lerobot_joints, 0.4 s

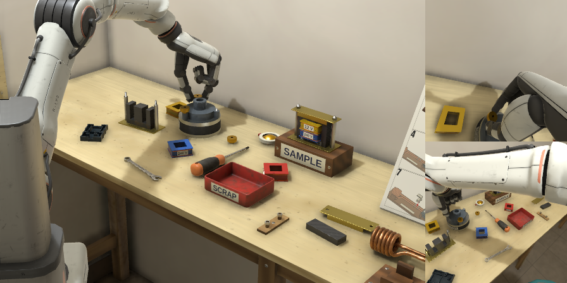R joints 23 36 70 -53 64 51, 712 -376 84, 0 0 -100, 26 -97 0, 7, tips 22 46 176, 22 87 178, 9 62 96, -14 57 86, -30 57 77. Torso joints 371. Base. Camera -1066 -263 799, 90 -8 -43, -8 -100 1
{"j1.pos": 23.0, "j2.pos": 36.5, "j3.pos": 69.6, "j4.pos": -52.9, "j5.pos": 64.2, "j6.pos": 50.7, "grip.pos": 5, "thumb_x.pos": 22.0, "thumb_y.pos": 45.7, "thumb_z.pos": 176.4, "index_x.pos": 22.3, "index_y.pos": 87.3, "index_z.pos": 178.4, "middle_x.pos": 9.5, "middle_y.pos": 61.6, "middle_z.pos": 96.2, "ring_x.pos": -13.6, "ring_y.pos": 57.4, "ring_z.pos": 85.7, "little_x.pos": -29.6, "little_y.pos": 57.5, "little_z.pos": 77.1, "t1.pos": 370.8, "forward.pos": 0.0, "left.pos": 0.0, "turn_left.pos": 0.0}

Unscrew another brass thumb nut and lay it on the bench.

{"j1.pos": 29.0, "j2.pos": 30.8, "j3.pos": 78.4, "j4.pos": -25.8, "j5.pos": 40.9, "j6.pos": 14.6, "grip.pos": 0, "thumb_x.pos": 22.5, "thumb_y.pos": 58.2, "thumb_z.pos": 173.3, "index_x.pos": 24.4, "index_y.pos": 73.7, "index_z.pos": 174.3, "middle_x.pos": 9.5, "middle_y.pos": 61.8, "middle_z.pos": 90.7, "ring_x.pos": -14.6, "ring_y.pos": 58.8, "ring_z.pos": 80.3, "little_x.pos": -30.0, "little_y.pos": 58.7, "little_z.pos": 73.0, "t1.pos": 370.7, "forward.pos": 0.0, "left.pos": 0.0, "turn_left.pos": 0.0}
